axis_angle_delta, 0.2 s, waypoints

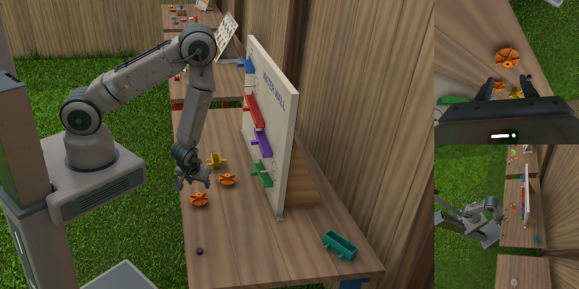R 381 -139 106, 45 19 -87, -39 92 0, 58. Base. Camera -401 -986 967, 61 60 -52, 71 -71 2

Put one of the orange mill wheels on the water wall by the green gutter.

position: 0.1 0.1 -0.1; rotation: -0.52 0.12 0.85 0.1
